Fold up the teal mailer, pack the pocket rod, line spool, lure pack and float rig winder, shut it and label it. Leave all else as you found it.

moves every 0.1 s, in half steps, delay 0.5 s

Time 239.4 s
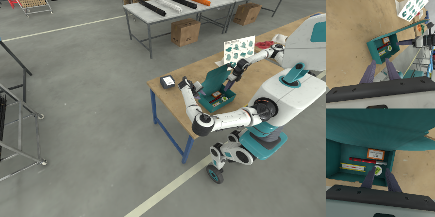C552 R638710474496600507584500554038e710635498 L570686434564567538560426531037e541633335

R527500498494500496500e523494500 L502472533470470449500
R525500499495500498500 L501474532468474448500
R517498500 L501474532466480449500
L501474532465486447500
L501472532464488445500
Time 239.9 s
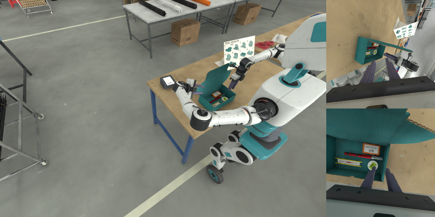C552 R646710474499600502584500554038e717635498 L571678443577544545506424564037e540633342

L501472532464488445500
L501472532464488445500e499508530
L499474530468490448500e500506528
L496484518480494469500
L500496504494498489500
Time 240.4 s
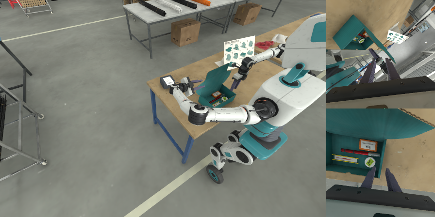C552 R650710474500600500584500554038e721634498 L571671452585518550461459582037e538635351

hold
hold
hold
hold
hold
